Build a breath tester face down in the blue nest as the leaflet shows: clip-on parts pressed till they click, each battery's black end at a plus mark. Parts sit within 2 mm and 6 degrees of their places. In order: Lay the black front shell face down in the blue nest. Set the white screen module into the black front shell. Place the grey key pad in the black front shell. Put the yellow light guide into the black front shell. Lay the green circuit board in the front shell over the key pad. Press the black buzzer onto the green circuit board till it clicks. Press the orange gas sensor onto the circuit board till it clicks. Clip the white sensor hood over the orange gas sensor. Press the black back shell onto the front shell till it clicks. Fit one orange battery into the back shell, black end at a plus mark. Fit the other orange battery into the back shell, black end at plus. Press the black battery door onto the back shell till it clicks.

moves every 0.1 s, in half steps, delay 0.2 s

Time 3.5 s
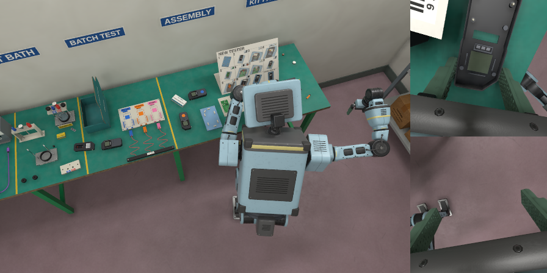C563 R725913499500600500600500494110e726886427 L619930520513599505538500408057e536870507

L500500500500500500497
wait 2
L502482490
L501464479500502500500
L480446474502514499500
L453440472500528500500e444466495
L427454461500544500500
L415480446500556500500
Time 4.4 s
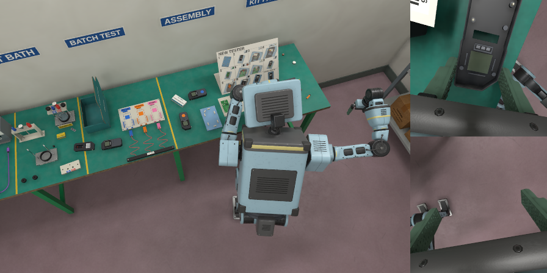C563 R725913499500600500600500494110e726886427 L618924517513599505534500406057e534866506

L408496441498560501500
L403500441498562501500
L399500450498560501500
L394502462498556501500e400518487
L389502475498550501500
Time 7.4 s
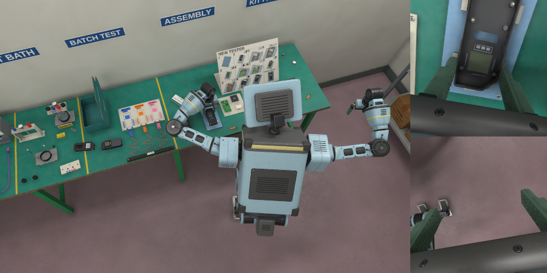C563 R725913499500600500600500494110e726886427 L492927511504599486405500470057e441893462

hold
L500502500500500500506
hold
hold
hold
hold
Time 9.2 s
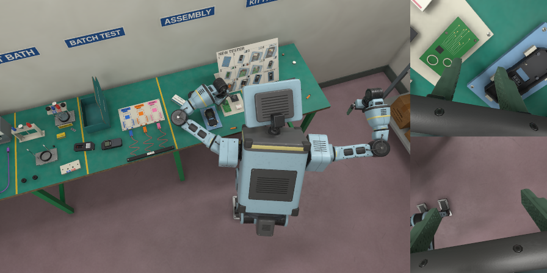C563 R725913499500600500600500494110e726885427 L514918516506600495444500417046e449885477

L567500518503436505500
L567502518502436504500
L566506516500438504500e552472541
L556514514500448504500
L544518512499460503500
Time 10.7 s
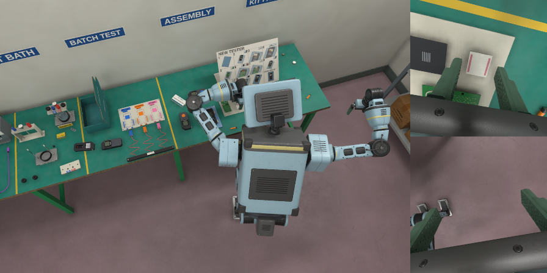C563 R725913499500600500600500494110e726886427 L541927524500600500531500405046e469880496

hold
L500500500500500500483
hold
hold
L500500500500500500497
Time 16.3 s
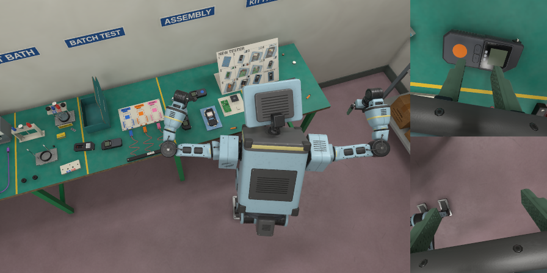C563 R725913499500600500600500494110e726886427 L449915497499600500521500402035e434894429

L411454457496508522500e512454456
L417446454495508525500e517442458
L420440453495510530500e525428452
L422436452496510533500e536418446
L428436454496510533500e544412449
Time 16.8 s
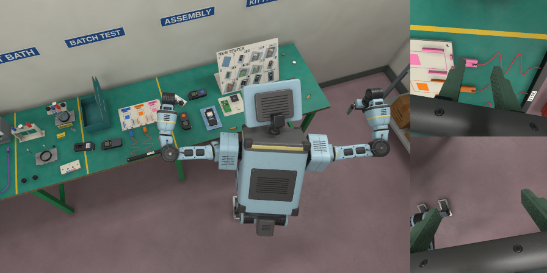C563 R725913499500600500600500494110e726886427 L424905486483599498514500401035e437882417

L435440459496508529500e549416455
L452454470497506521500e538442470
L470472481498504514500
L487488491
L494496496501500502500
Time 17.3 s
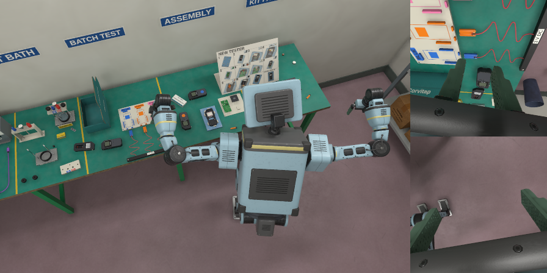C563 R725913499500600500600500494110e726886427 L406889475457590497506500400035e448861405

hold
L500500500
L500500500500500500540
L489498492501506502540
L473492482499516503540
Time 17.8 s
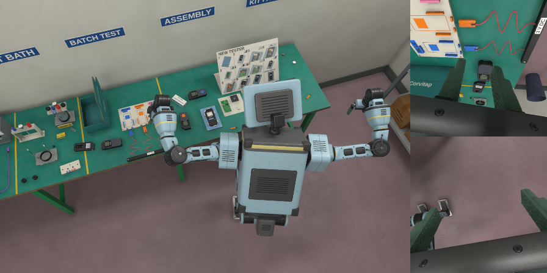C563 R725913499500600500600500494110e726886427 L404888474455589498505500400035e448861404

L455484469500526504540
L440478461501534506540
L430476454501538506527
L428476451501540506500
L436478456501536506500
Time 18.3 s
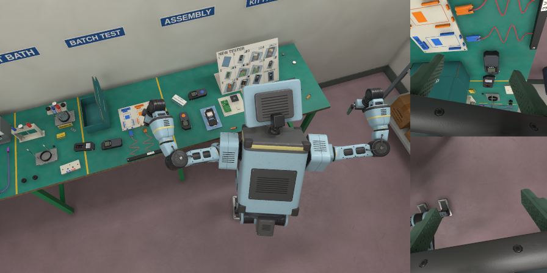C563 R725913499500600500600500494110e726886427 L395884468452588507487500401097e450864398

L448480463500530504500
L466488477500522504500
L481494489499512503500
L491496496
hold
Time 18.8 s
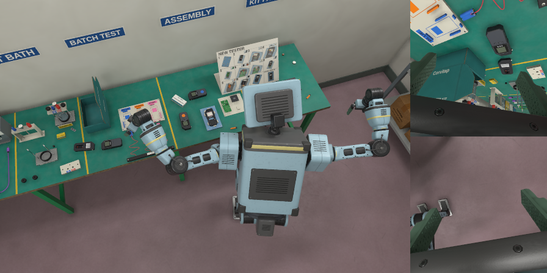C563 R725913499500600500600500494110e726886427 L379879458452585523458501409110e450869393

L500500500501500502500
hold
hold
L519518506496504491460
L543540514490510480460e492510506
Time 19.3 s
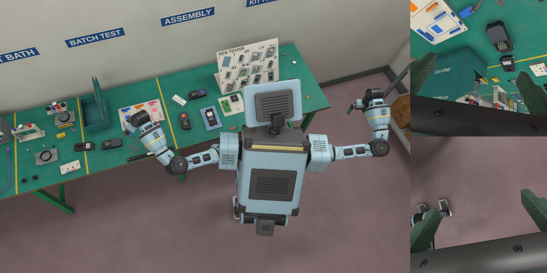C563 R725913499500600500600500494110e726886427 L378879457452584524456500410110e450869393

L563560522484514472460e488514508
L576572527481518467460
L579572528480518465460
L572564522479516468465
L550544515485512479500
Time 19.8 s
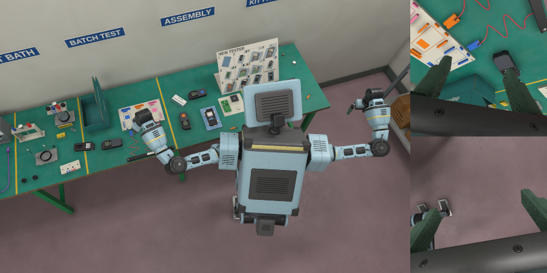C563 R725913499500600500600500494110e726886427 L391890461471594518447500415064e448871394

L527526509492508488500
L511510504
L503502501499500498500
hold
hold
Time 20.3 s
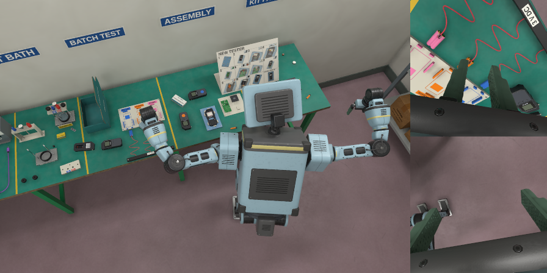C563 R725913499500600500600500494110e726886427 L402901465488599509439500421029e446872397

hold
B500503500
B499506501
B499509501
B499512501
B498515502
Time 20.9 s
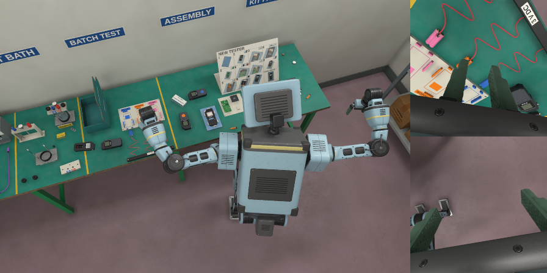C563 R723913499500600500600500494110e725886427 L401901465488599508439500421029e445872397

B498518502
B498521503
B498523503
B497525503
B497527503
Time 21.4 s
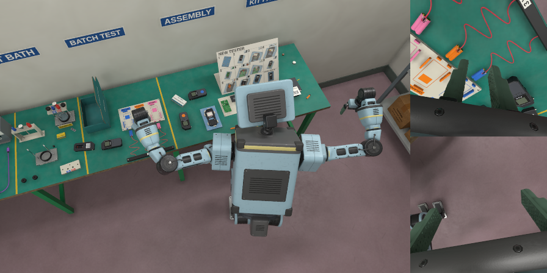C563 R713913500500600500600500495110e716886428 L391901463488599508440500420029e436872396

B496530503
B496532504
B496534504
B496535504
B496536504
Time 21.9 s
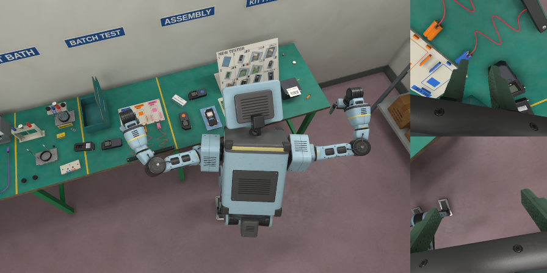C563 R695913501500600500600500497110e700886428 L374901459488599508441500419029e421872393

B496537505
B496538505
B496539504
B496540504
B496540505
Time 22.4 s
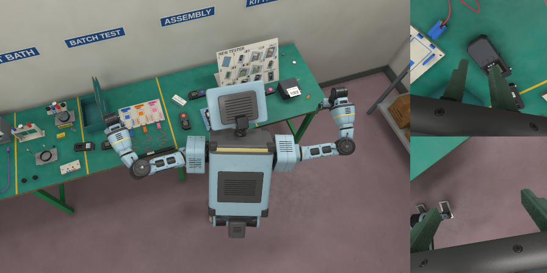C563 R674913501500600500600500498110e680886429 L353901454488599508442500418029e401872389

B495539505
B495539505
B496539504
B496538504
B496537504
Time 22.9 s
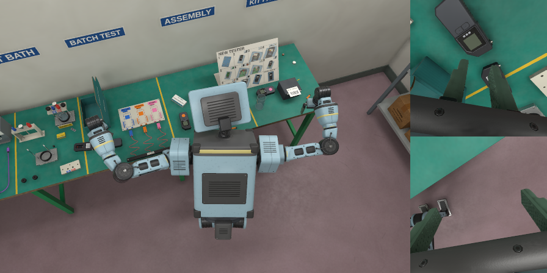C563 R650913501500600500600500500110e658886430 L330901449488599508444500417029e380872385

B496535505
B496534504
B496532504
B497531503
B497529503
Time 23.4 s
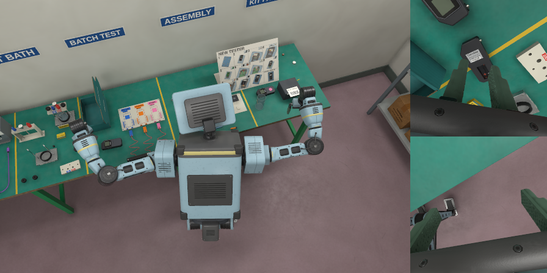C563 R629913501500600500600500502110e637886430 L310901444488599508445500417029e360872380

B497526503
B497524503
B498521503
B498519502
B498516502
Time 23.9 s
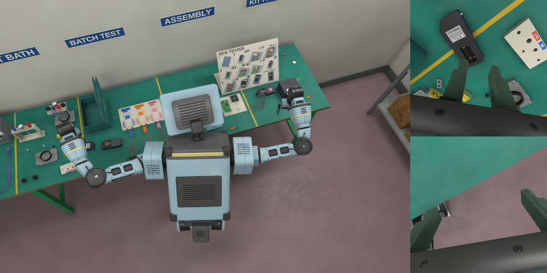C563 R613913501500600500600500503110e622886429 L295901440488599508446500416029e345872377

B498513502
B499510501
B499507501
B500504500
hold
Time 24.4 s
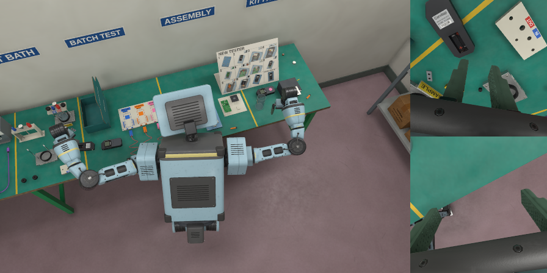C563 R605913501500600500600500503110e613886429 L287901438488599508446500416029e337872375

hold
hold
hold
L493508517
L487514536
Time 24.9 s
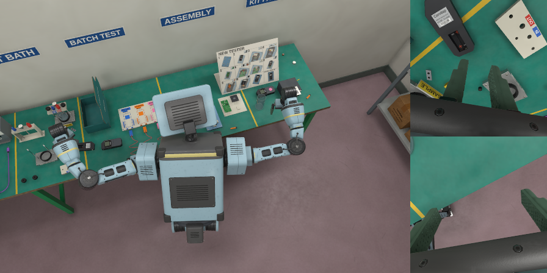C563 R605913501500600500600500503110e612886429 L287901438488599507446500416029e336872375

L478524558500498500500
L470530575
L467536586500498500500
L465536587500496500500
L465534587e467538586
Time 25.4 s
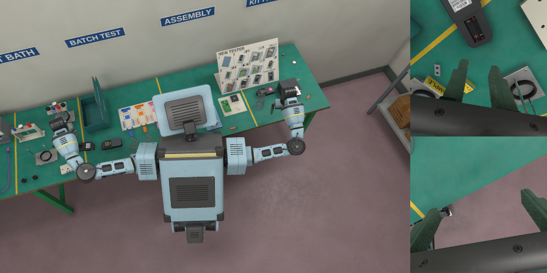C563 R605913501500600500600500503110e612886429 L281906452488599507447500415029e331873384

L467534586501498502500e468554592
L472532574
L478530558
L479528548501498502500
L482532540e494584577
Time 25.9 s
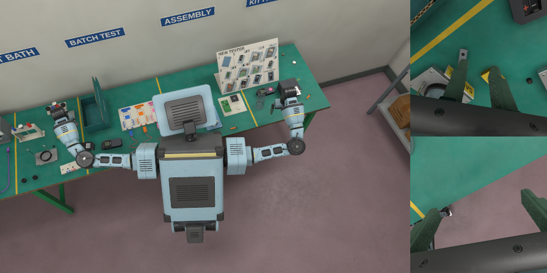C563 R604913501500600500600500503110e612886429 L273916473488599507449500414029e322885408

L486536534500498500500e501556555
L493518521e502522530
hold
L500500500
hold
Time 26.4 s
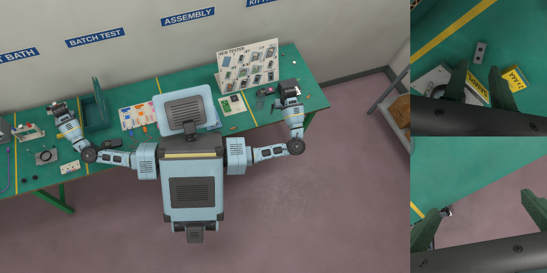C563 R605913501500600500600500503110e612886429 L270923482488599507450500413029e322900424

hold
L498516501
L498536501
L498540501
L498530501
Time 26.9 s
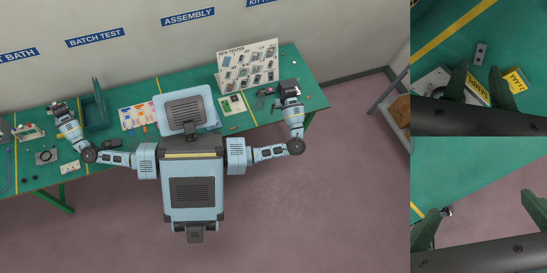C563 R605913501500600500600500503110e612886429 L270925482488599507450500413029e321900423

L501524502
L503522501
L500514500
L499506498
hold
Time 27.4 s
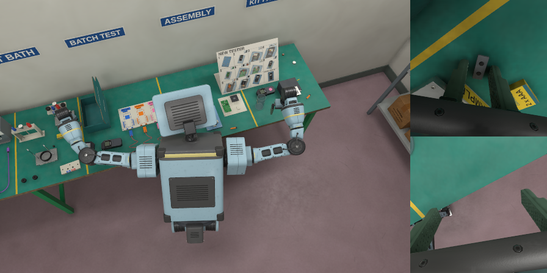C563 R605913501500600500600500503110e612886429 L270932482488599507451500413029e321895418

hold
L499500498
L499496498
L499494498498500501500
hold
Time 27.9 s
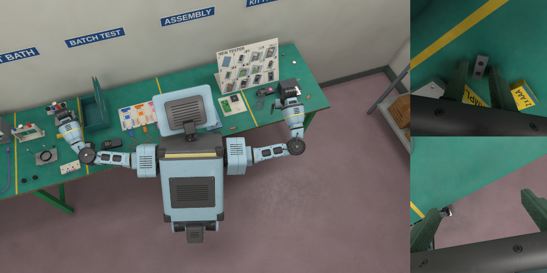C563 R605913501500600500600500503110e612886429 L270932482488599507451501413029e321894417

hold
hold
L500500500500500500482
hold
hold
hold
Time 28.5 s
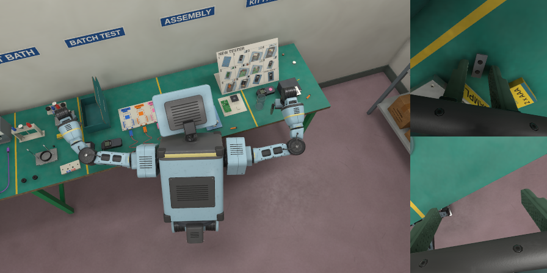C563 R605913501500600500600500503110e612886429 L270932482488599507451500413024e321895417

hold
L500500500500500500497
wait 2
R497484504491500500460 L502482499
R494468510479500499460e473402522 L506460495500498500500
R489452514472500498460e453372541 L515440490500496500500
R489448514470500499500e439378553 L525432483500496500500
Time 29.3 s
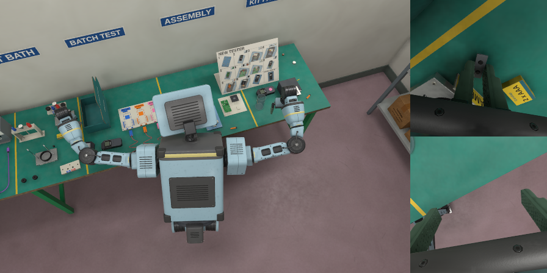C563 R604911501500600496600500503110e612882430 L270929482488599507451500413013e321896418

R491462513479500499500e450420543 L532442470500496500500e504440451
R495480507488500499460e471462528 L536464460500494500500e513416427
R499488503493500499460e484480517 L537474453500492500500e519422426
R499492503496500500461 L546484445499490498500
R498496501 L559496435501488497500
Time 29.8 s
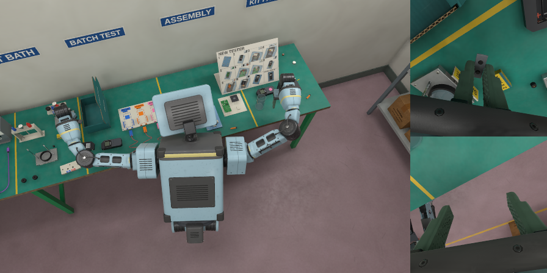C563 R602901504501597476600500503067e600857441 L278915474486599506455499411013e322885409

L572500433501488497500
L583500438501486497500
L589502451502486499500
L593502462500486500500
L594500473499488498500
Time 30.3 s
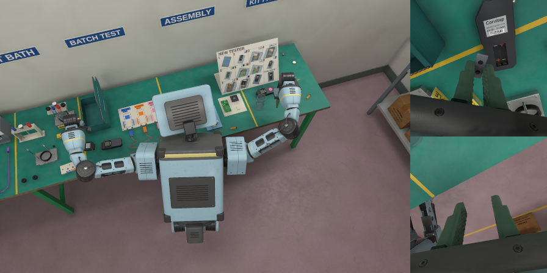C563 R602900504501597474600500503035e599856442 L296914458486599505466500406013e330871386

L591500481501488497500e524492463
L574500487502490499500
L550500493500494500500
L525498496
L509500500
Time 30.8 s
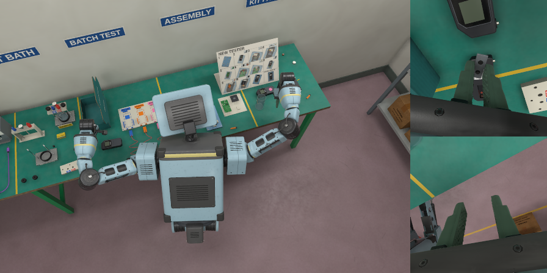C563 R602901504501597474600500503035e599856442 L318914451486599504476500403013e338867374

hold
L500500500
hold
B500499500
B501496502
B501492503
B501489505
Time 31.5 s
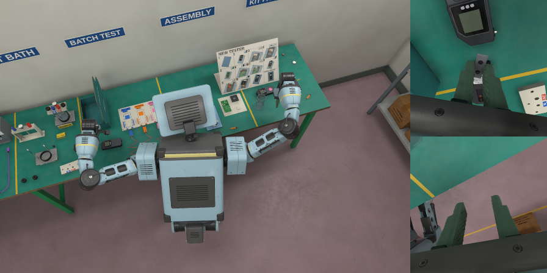C563 R602900504501597474600500503035e599856442 L320914451486599503476500403013e339867373

B502486506
B503482507
B503479508
B503476510
B503474511
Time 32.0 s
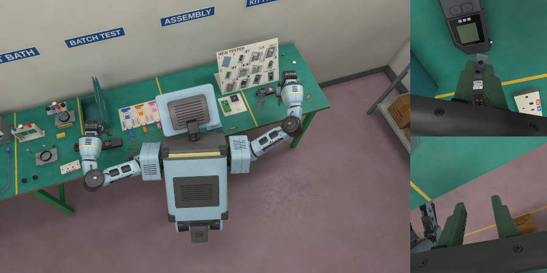C563 R606900508501597474600500505035e604856446 L325914449486599503478500402013e346867372

B504472512
B505470513
B505467514
B505465514
B505464514
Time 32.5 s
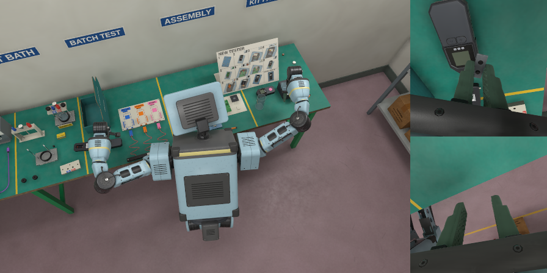C563 R616900517502597474600500510035e616856454 L338914446486599502482500402013e361867369

B505463515
B505462516
B505461516
B506461516
B506461516
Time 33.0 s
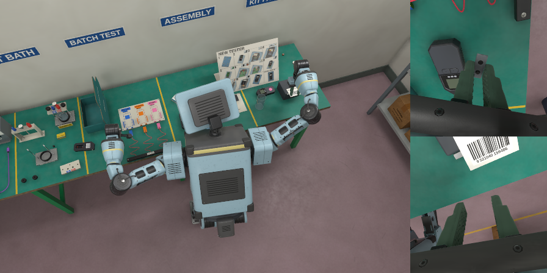C563 R628900529504597475599500515035e632856466 L354914442486599502488500401013e383867367

B506462516
B505462516
R500500500 B505463516
B505464515
B505465514
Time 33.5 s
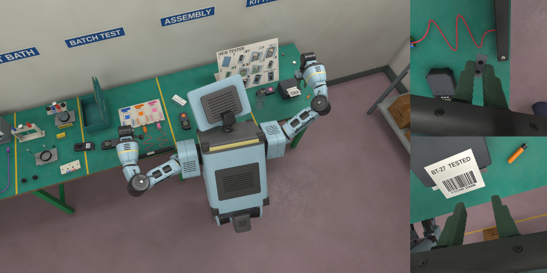C563 R640901542505597475598500521035e648856480 L372914439486599501494500400013e405867366

B505467514
B505470513
B504472512
B503474511
B503476510
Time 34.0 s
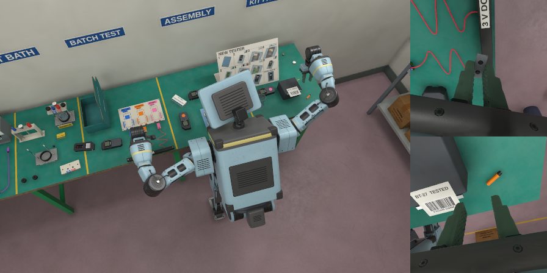C563 R650901555507597475596500526035e661856493 L388914437486599500499500400013e425867366

B503480508
B502483507
B502486506
B502489504
B501492503
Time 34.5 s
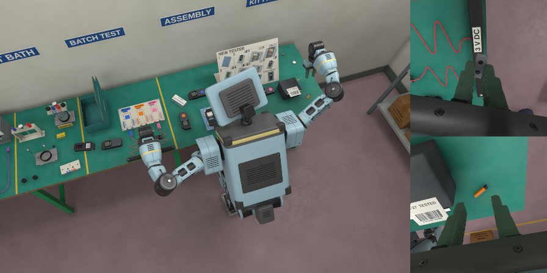C563 R657901563508597475595500530035e670856502 L399914437486599499503500400013e438867367

hold
hold
hold
hold
hold
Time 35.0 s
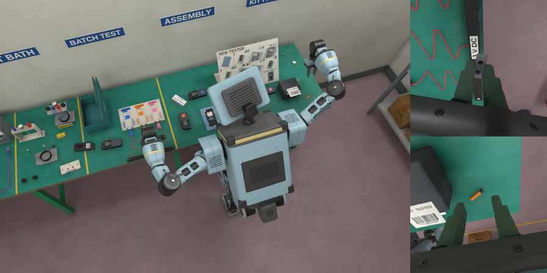C563 R658901566508597476595500531035e672856505 L402914437486599499504500400013e442867367

hold
hold
L511500517
L523500538500498500500
L538500559500496500500
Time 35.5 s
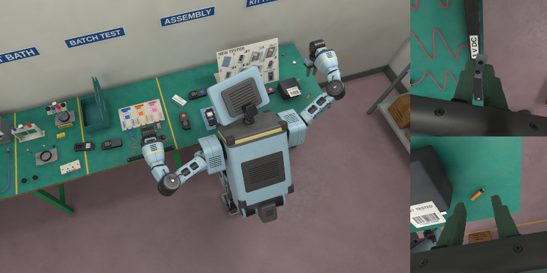C563 R658901566508597476595500531035e672856505 L402914437486599499504500400013e441867367

L549500576500494500500
L554502585500492500500
L555502587502492499500
L554500585502494499500
L551500580502496499500
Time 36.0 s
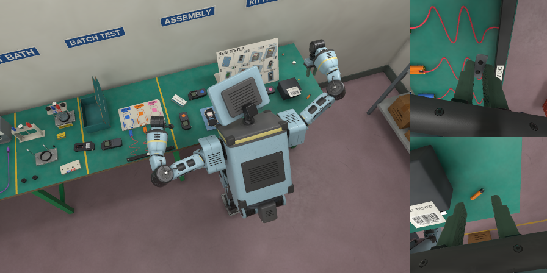C563 R658901566508597476595500531035e672856505 L414914455486599498509499400013e432865378

L549502572502496499500
L545500563500494500500e482474567
L545498558500494500500e510434560
L557498561503496501500e519424564
L572500564503496501500
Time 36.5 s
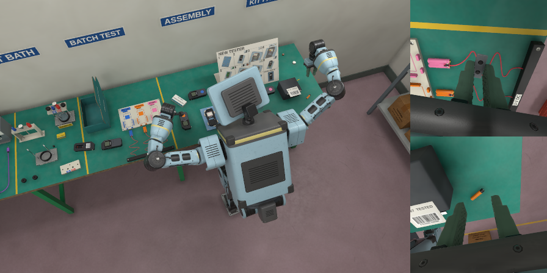C563 R658901566508597476595500531035e672856505 L428914474486599497515499401013e421865398

L586500560502494499500
L593500552501494497500
L597500541502494499500
L599500533502494499500e534460568
L601500528502494499500e520484571
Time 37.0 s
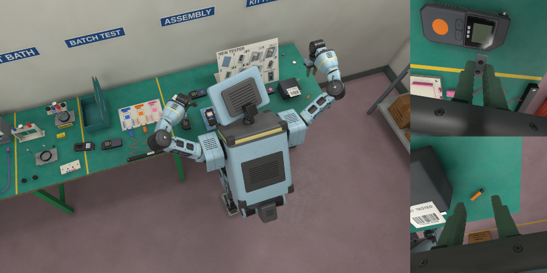C563 R658901566508597476595500531035e672856505 L449914489486599496521499402013e428845419

L602500525502494499500e512496577
L604500524502494499500e514498582
L604500524502494499500e521500588
L599512524502494499500e524510593
L593526525501494497500e526518597
